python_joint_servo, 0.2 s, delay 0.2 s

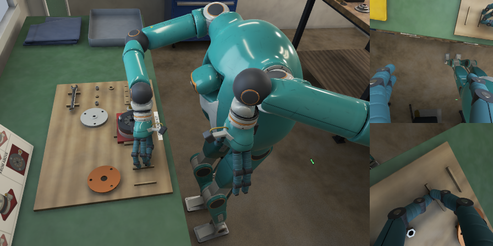R joints 85 23 -74 95 73 -59 35, 399 165 32, 5 50 -87, 57 70 43, 9, tips 0 -8 146, 12 6 146, -12 31 147. L joints 95 128 -61 134 -57 96 -59, 233 399 265, 1 0 -100, 0 -100 0, 126, tips 0 75 145, 12 -74 147, -12 -74 147. Torso joints 471. Base. Camera 498 779 822, -25 -67 -69, -96 28 7
right.servo_j([1.482, 0.401, -1.287, 1.665, 1.278, -1.027, 0.610])
right.gripper.move(0.009)
right.move_thumb(0.000, -0.008, 0.146)
right.move_index(0.012, 0.006, 0.146)
right.move_middle(-0.012, 0.031, 0.147)
left.servo_j([1.653, 2.240, -1.064, 2.331, -1.002, 1.681, -1.022])
left.gripper.move(0.126)
left.move_thumb(0.000, 0.075, 0.145)
left.move_index(0.012, -0.074, 0.147)
left.move_middle(-0.012, -0.074, 0.147)
torso.move(0.471)
base.move(0.000, 0.000, 0.000)

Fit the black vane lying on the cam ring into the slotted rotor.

right.servo_j([1.478, 0.412, -1.287, 1.677, 1.277, -1.027, 0.611])
right.gripper.move(0.005)
right.move_thumb(0.000, -0.005, 0.142)
right.move_index(0.012, 0.003, 0.144)
